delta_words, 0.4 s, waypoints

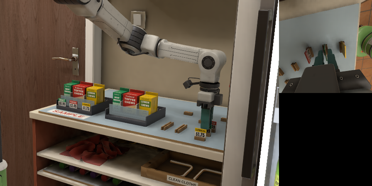R 249 387 1253, 0 100 1, -49 1 -87, 16. Base. Camera 436, 1 22 98, 100 -4 0

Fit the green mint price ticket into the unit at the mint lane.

R right 0 close 16 B500500500
